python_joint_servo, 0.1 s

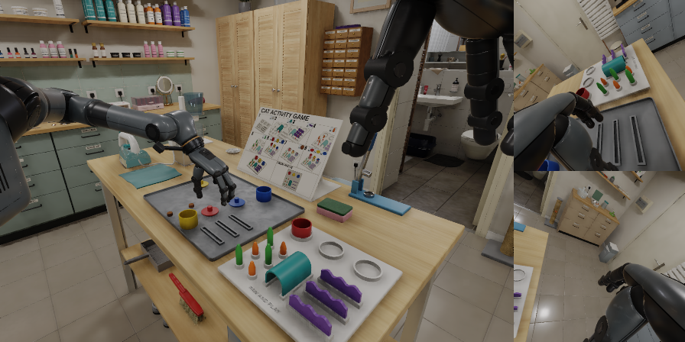R joints 89 67 -54 84 -102 85 -144, 650 -169 1264, 0 0 -100, 100 0 0, 96, tips 17 -13 122, 29 106 123, 6 107 125, -18 107 121. L joints -33 79 17 135 74 -47 1, 449 340 967, 0 -1 -100, -86 51 0, 68, tips 17 -4 123, 27 -89 125, 6 -89 125, -13 -41 67. Torso joints 700. Camera 493 -353 1319, 11 92 -38, 99 -12 -1
right.servo_j([1.559, 1.174, -0.946, 1.461, -1.789, 1.478, -2.516])
right.gripper.move(0.096)
right.move_thumb(0.017, -0.013, 0.122)
right.move_index(0.029, 0.106, 0.123)
right.move_middle(0.006, 0.107, 0.125)
right.move_ring(-0.018, 0.107, 0.121)
left.servo_j([-0.581, 1.374, 0.296, 2.350, 1.293, -0.812, 0.013])
left.gripper.move(0.068)
left.move_thumb(0.017, -0.004, 0.123)
left.move_index(0.027, -0.089, 0.125)
left.move_middle(0.006, -0.089, 0.125)
left.move_ring(-0.013, -0.041, 0.067)
torso.move(0.700)

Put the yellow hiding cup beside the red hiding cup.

right.servo_j([1.559, 1.173, -0.946, 1.461, -1.790, 1.477, -2.517])
left.servo_j([-0.686, 1.312, 0.420, 2.357, 1.479, -0.874, -0.288])
left.gripper.move(0.069)
left.move_middle(0.006, -0.090, 0.125)
